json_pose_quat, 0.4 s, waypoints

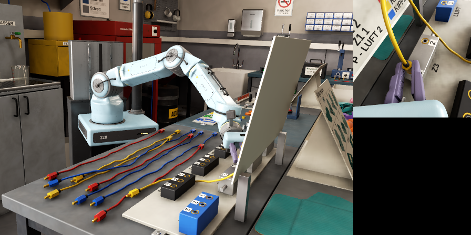R 836 176 76, 82 -33 -46, -38 -92 -1, 13. Camera 1506 -349 393, -87 43 -24, 43 90 4
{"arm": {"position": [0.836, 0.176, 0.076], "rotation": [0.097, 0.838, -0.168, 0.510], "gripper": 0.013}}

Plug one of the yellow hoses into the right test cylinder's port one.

{"arm": {"position": [0.836, 0.176, 0.057], "rotation": [0.098, 0.840, -0.167, 0.507], "gripper": 0.000}}
